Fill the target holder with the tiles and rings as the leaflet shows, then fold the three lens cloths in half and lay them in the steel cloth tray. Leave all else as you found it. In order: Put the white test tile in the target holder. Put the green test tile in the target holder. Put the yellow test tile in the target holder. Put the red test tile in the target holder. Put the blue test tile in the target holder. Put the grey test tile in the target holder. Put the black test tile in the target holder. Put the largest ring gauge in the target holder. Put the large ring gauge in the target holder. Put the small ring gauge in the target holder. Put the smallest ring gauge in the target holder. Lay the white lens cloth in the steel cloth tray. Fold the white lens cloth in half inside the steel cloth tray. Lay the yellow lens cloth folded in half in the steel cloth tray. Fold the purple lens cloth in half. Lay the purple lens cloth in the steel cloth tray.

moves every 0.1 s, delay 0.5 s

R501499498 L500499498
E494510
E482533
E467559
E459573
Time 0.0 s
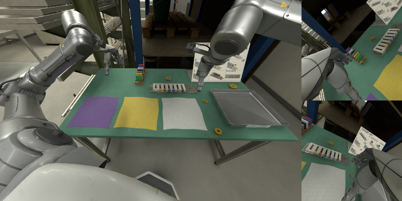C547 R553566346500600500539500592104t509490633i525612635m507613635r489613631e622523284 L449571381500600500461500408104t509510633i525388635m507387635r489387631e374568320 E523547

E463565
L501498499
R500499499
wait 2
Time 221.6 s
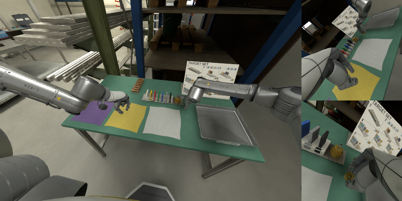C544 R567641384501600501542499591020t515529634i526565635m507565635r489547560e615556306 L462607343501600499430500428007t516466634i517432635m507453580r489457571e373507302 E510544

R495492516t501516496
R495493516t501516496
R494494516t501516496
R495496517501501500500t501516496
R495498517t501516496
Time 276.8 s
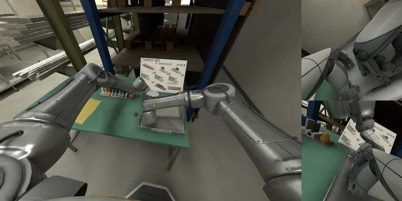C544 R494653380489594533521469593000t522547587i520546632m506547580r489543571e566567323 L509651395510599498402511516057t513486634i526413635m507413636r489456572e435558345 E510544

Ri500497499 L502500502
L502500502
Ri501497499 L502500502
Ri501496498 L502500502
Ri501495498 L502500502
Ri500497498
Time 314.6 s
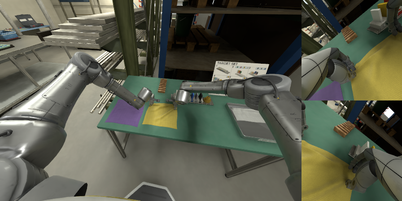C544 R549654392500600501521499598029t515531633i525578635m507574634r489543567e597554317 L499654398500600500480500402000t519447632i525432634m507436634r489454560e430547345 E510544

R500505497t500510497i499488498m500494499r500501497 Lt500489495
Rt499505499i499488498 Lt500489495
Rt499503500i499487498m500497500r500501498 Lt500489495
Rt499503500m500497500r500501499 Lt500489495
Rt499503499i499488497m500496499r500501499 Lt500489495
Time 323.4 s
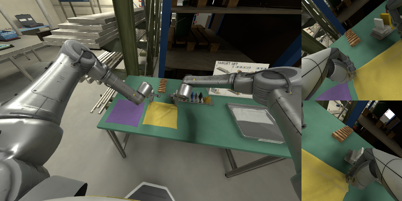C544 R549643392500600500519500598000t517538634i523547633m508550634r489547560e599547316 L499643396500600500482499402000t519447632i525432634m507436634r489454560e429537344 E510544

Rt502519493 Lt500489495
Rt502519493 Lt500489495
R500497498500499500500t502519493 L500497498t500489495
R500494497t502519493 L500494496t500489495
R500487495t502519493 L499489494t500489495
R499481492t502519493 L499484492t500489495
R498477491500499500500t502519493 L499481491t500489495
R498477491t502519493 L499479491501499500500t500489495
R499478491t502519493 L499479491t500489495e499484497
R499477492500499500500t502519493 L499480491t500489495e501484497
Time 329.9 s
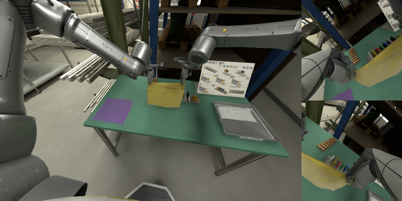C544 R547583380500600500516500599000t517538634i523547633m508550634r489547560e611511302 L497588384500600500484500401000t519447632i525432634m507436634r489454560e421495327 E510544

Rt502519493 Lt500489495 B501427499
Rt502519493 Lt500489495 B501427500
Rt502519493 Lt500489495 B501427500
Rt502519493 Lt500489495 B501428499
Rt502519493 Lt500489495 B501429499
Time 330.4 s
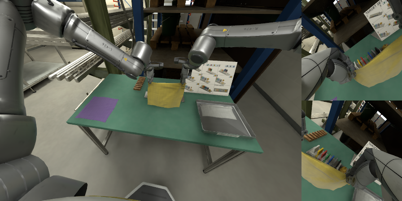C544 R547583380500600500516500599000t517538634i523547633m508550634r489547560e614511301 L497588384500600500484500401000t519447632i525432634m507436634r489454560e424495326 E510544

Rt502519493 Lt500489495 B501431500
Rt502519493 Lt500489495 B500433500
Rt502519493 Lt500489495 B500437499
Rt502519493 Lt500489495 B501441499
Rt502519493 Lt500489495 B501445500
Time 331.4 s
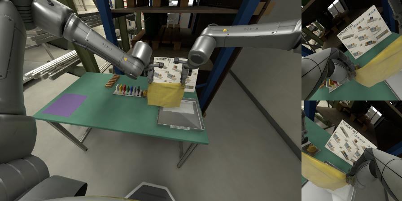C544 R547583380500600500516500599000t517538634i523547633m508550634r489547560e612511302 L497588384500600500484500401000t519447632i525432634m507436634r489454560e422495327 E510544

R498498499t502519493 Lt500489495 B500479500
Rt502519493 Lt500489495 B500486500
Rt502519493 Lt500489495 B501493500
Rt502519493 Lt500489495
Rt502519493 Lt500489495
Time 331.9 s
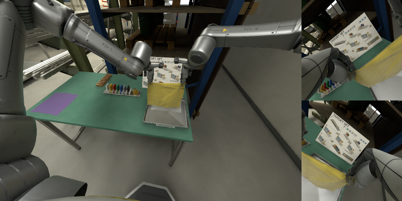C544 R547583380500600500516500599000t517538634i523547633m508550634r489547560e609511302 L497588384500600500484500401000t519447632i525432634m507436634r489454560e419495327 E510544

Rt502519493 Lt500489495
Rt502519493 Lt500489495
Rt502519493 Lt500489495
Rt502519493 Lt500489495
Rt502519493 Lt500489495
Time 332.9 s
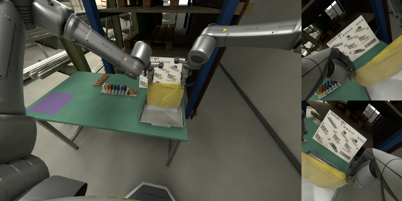C544 R547583380500600500516500599000t517538634i523547633m508550634r489547560e610511302 L497588384500600500484500401000t519447632i525432634m507436634r489454560e420495327 E510544

Rt502519493 Lt500489495
Rt502519493 Lt500489495
R500500499t502519493 L500500499t500489495
R500502499t502519493 L500502500t500489495
R500506501t502519493 L499506501t500489495
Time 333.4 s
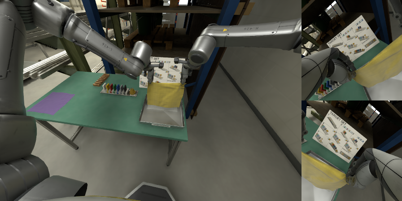C544 R547583380500600500516500599000t517538634i523547633m508550634r489547560e610511302 L497588384500600500484500401000t519447632i525432634m507436634r489454560e420495327 E510544

R499511502t502519493 L499510501t500489495
R499515502t502519493 L499513502t500489495
R499515502t502519493 L499514502t500489495
R499514501t502519493 L499514500t500489495
R500515498t502519493 L499514498t500489495
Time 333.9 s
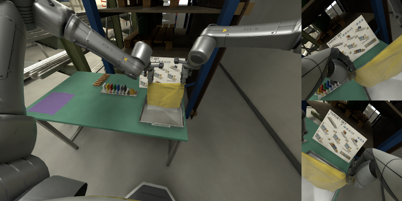C544 R547584380500600500516500599000t517538634i523547633m508550634r489547560e610512302 L497589384500600500484500401000t519447632i525432634m507436634r489454560e420495328 E510544

R500515495t502519493 L499514496t500489495
R499514493t502519493 L499513494t500489495e503509505
R498512491t502519493 L499512492t500489495
R498511489t502519493 L498510490t500489495
R498510488t502519493 L498510488t500489495
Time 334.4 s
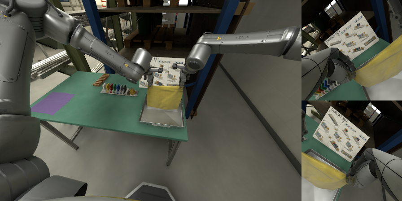C544 R547591382500600500515500599000t517538634i523547633m508550634r489547560e609516304 L497596386500600500484500401000t519447632i525432634m507436634r489454560e420500330 E510544

R498509487t502519493 L498509487t500489495
R498508486t502519493 L498509487t500489495
R499509486t502519493 L498508488t500489495
R499510487t502519493 L498508488t500489495
R498510487t502519493 L498509487t500489495
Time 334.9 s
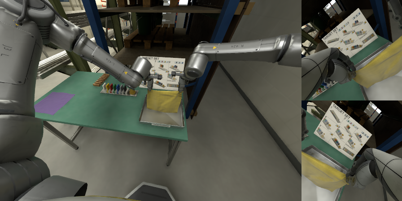C544 R546599378500600500516500599000t517538634i523547633m508550634r489547560e609518305 L496603383500600500484500401000t519447632i525432634m507436634r489454560e420504333 E510544

R498510487t502519493 L498510488t500489495e501507504
R498510487t502519493 L498510488t500489495e502507504
R498510488t502519493 L498510488t500489495e501509504
R498511488t502519493 L498510488t500489495e501509503
R498510488t502519493 L498510488t500489495e501508503
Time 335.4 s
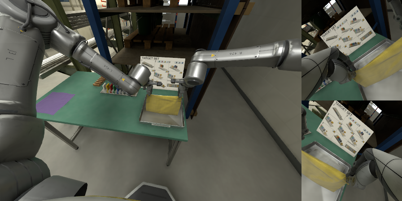C544 R545604372500600500516500599000t517538634i523547633m508550634r489547560e611520305 L496608377500600500484500401000t519447632i525432634m507436634r489454560e418508334 E510544

R498510487t502519493 L498510488t500489495
R498510487t502519493 L498509488t500489495
R498511488t502519493 L498510488t500489495
R498511487t502519493 L498510489t500489495
R498510488t502519493 L498510489t500489495
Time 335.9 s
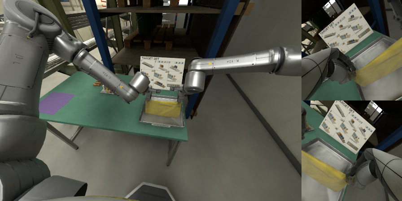C544 R544611365500600500516500599000t517538634i523547633m508550634r489547560e611523305 L495614370500600500484500401000t519447632i525432634m507436634r489454560e418512335 E510544

R498510488t502519493 L498510488t500489495
R499510487t502519493 L498510488t500489495
R499511487t502519493 L498510488t500489495
R498511488t502519493 L499510488t500489495e504508504
R498511489t502519493 L499510488t500489495
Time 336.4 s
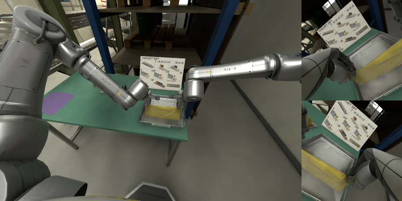C544 R543617359500600500516500599000t517538634i523547633m508550634r489547560e611526306 L493620364500600500484500401000t519447632i525432634m507436634r489454560e417517337 E510544

R499511491501499500500t502519493 L498510489t500489495
R500511497t502519493 L498510491t500489495
R501508506502500500500t502519493 L499511494501500500500t500489495
R502505512t502519493 L500510500502500500500t500489495
R502504513502500499500t502519493 L501507508502500499500t500489495
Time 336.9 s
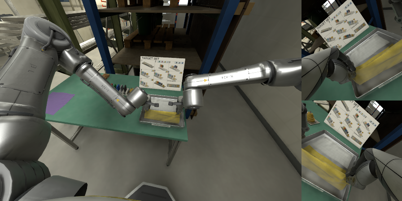C544 R542623354500600500516500599000t517538634i523547633m508550634r489547560e611529307 L493626359500600500484500401000t519447632i525432634m507436634r489454560e417522339 E510544

R502504513503500499500t502519493 L502505512502500499500t500489495
R502504514503500500500t502519493 L502504513503500500500t500489495e505504502
R502504513503500500500t502519493e496504503 L502504512503500500500t500489495
R503505513503500499500t502519493 L502504512503500499500t500489495
R502506512503500499500t502519493 L502505512503500499500t500489495
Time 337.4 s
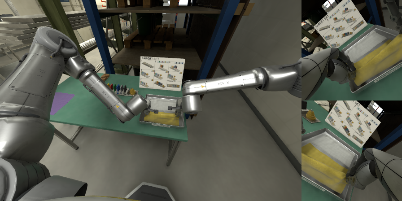C544 R543629355500600502515498599000t517538634i523547633m508550634r489547560e611534309 L492632357500600502484502401000t519447632i525432634m507436634r489454560e418529340 E510544

R502507512503500500500t502519493 L501507511503500499500t500489495
R502507512503500500500t502519493 L501507511503500500500t500489495
R502508511503500500500t502519493 L502507511504500500500t500489495
R502509511504500500500t502519493 L502508510504500499500t500489495
R502509511504500499500t502519493 L502508510503499499500t500489495e497521501
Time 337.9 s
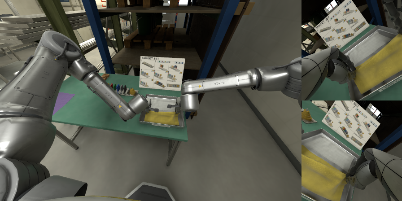C544 R544631364502600507515493599000t517538634i523547633m508550634r489547560e608536310 L494635364501600506484506401000t519447632i525432634m507436634r489454560e419532341 E510544

R502509510503500499500t502519493 L501509510503500499500t500489495e495521501
R502510510503500500500t502519493 L501509510503500499500t500489495e498518501
R501509509503500500500t502519493 L501508509503500499500t500489495e503513501
R502508506t502519493 L501508506503500500500t500489495e504512501
R501504505502500500500t502519493 L502503505t500489495
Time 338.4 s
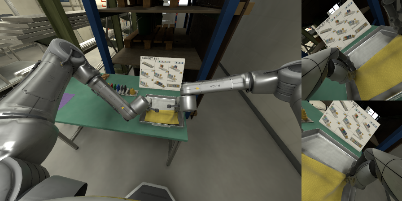C544 R545636370502599513515487598000t517538634i524547633m508550634r489547560e607541311 L495639371502599512484512402000t519447632i525432634m507436634r489454560e419539342 E510544

R501503503t502519493 L501502502t500489495
Rt502519493 L500501501t500489495
Rt502519493 Lt500489495
Rt502519493 Lt500489495
Rt502519493 L500499499501500500500t500489495
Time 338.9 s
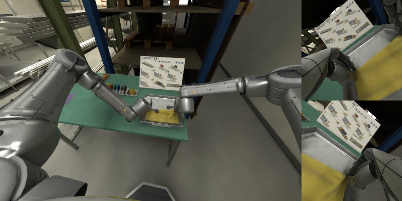C544 R546641376502599516515484598000t517538634i523547633m508550634r489547560e606545312 L495644376502599516485517403000t519447632i525432634m507436634r489454560e420545342 E510544

Rt502519493 Lt500489495
Rt502519493 Lt500489495
Rt502519493 Lt500489495
Rt502519493 Lt500489495
Rt502519493 Lt500489495
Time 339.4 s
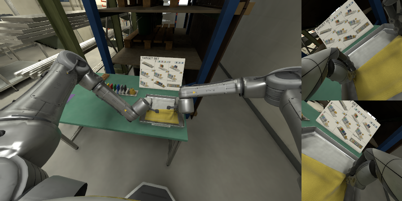C544 R546642377502598517515483597000t517538634i524548633m508550634r489547560e606545312 L496644377502599517485517403000t519447632i525432634m507436634r489454560e420545343 E510544

Rt502519493 Lt500489495
Rt502519493 Lt500489495
Rt502519493 Lt500489495
Rt502519493 Lt500489495
Rt502519493 Lt500489495
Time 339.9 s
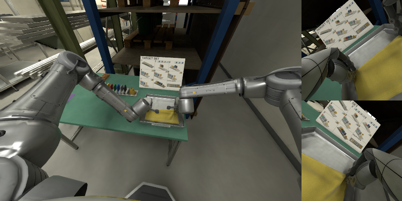C544 R546642377502598517515483597000t517538634i524548633m508550634r489547560e606545312 L496644377502598517485518403000t519447632i525432634m507436634r489454560e420545343 E510544

Rt502519493 Lt500489495
Rt502519493 Lt500489495
Rt502519493 Lt500489495
Rt502519493 Lt500489495
Rt502519493 Lt500489495
Rt502519493 Lt500489495
Rt502519493 Lt500489495
Rt502519493 Lt500489495
Rt502519493 Lt500489495
Rt502519493 Lt500489495
Rt502519493 Lt500489495
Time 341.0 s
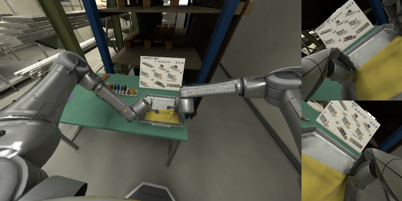C544 R546642377502598517515483597000t517538634i524548633m508550634r489547560e606545312 L496644377502598517485518403000t519447632i525432634m507436634r489454560e420545343 E510544

Rt502519493 Lt500489495
Rt502519493 Lt500489495
Rt502519493 Lt500489495
Rt502519493 Lt500489495
Rt502519493 Lt500489495
Rt502519493 Lt500489495
Rt502519493 Lt500489495
Rt502519493 Lt500489495
Rt502519493 Lt500489495
Rt502519493 Lt500489495
Rt502519493 Lt500489495
Rt502519493 Lt500489495
Rt502519493 Lt500489495
Rt502519493 Lt500489495
Rt502519493 Lt500489495
Rt502519493 Lt500489495
Rt502519493 Lt500489495
Rt502519493 Lt500489495
Rt502519493 Lt500489495
Rt502519493 Lt500489495
Rt502519493 Lt500489495
Rt502519493 Lt500489495
Rt502519493 Lt500489495
Rt502519493 Lt500489495
Rt502519493 Lt500489495
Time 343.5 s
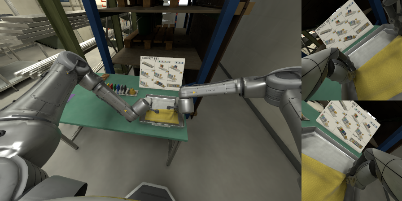C544 R546642377502598517515483597000t517538634i524548633m508550634r489547560e606545312 L496644377502598517485518403000t519447632i525432634m507436634r489454560e420545343 E510544

Rt502519493 Lt500489495
Rt502519493 Lt500489495
Rt502519493 Lt500489495
Rt502519493 Lt500489495
Rt502519493 Lt500489495
Rt502519493 Lt500489495
Rt502519493 Lt500489495
Rt502519493 Lt500489495
Rt502519493 Lt500489495
Rt502519493 Lt500489495
Rt502519493 Lt500489495
Rt502519493 Lt500489495
Rt502519493 Lt500489495
Rt502519493 Lt500489495
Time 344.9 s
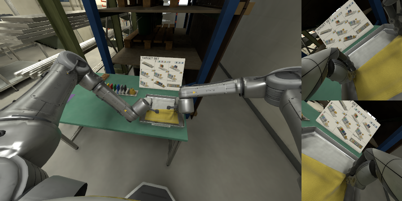C544 R546642377502598517515483597000t517538634i524548633m508550634r489547560e606545312 L496644377502598517485518403000t519447632i525432634m507436634r489454560e420545343 E510544

Rt502519493 Lt500489495
Rt502519493 Lt500489495
Rt502519493 Lt500489495
Rt502519493 Lt500489495
R500499498t502519493 L499499498t500489495
R499498497t502519493 L499498497t500489495
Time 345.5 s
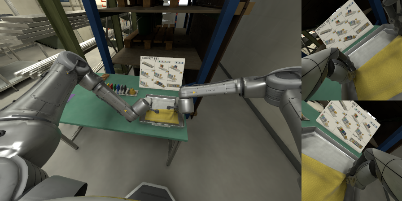C544 R546642377502598517515483597000t517538634i524548633m508550634r489547560e606545312 L496644377502598517485518403000t519447632i525432634m507436634r489454560e420545343 E510544

R499496494499500500500t502519493 L499496494499500500500t500489495
R499494492t502519493 L499495492498500500500t500489495
R499493490498500500500t502519493 L499494491498500500500t500489495
R498493489t502519493 L499494490498500500500t500489495
R499493489498501500500t502519493 L498494491498500500500t500489495
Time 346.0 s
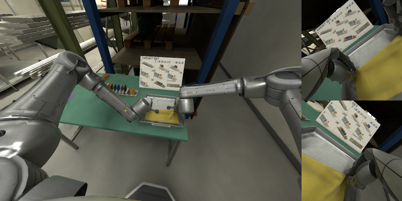C544 R546642376502598517515483597000t517538634i524548633m508550634r489547560e606545312 L495644377502598517485518403000t519447632i525432634m507436634r489454560e419545342 E510544

R499492490498501500500t502519493 L498494491t500489495e500492500
R498492490498500500500t502519493 L498494491498500501500t500489495e502492500
R498493489498500500500t502519493 L499494490t500489495e501494500
R499494489498500500500t502519493 L499495490498499500500t500489495
R499493489498500500500t502519493 L499494491498500500500t500489495
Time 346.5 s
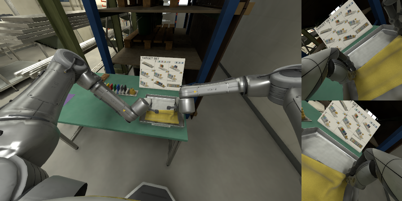C544 R545639372502599515515485598000t517538634i524548633m508550634r489547560e607542312 L495642373503599514485514402000t519447632i525432634m507436634r489454560e418543342 E510544

R498493489498500500500t502519493 L499494490498500501500t500489495
R498494489498500500500t502519493 L498494490498500501500t500489495
R499494489498500501500t502519493 L499494490498500500500t500489495
R499494489497500501500t502519493 L499494491498500500500t500489495
R498494489t502519493 L498495491498500501500t500489495
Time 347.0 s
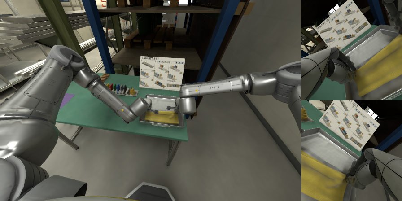C544 R544636367502599511515489598000t517538634i523547633m508550634r489547560e608539311 L494639368502599511485511402000t519447632i525432634m507436634r489454560e417540342 E510544

R498495489498500500500t502519493 L498495490498500501500t500489495
R498495489498500500500t502519493 L498495490498500500500t500489495
R499494489498500500500t502519493 L499494490497500500500t500489495e501492499
R499494489498500500500t502519493 L499494491t500489495
R499494489498500500500t502519493 L499494491498500501500t500489495
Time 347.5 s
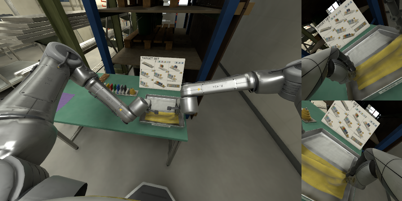C544 R544633361501600507516493599000t517538634i524548633m508550634r489547560e609536310 L493637363502600507485507401000t519447632i525432634m507436634r489454560e416537341 E510544

R498494489498500500500t502519493 L498496490498500501500t500489495
R498496488498500500500t502519493 L498497490t500489495
R498498487t502519493 L498497489499500500500t500489495
R498498488499500501500t502519493 L499498489t500489495
R498498488t502519493 L499499489499500500500t500489495
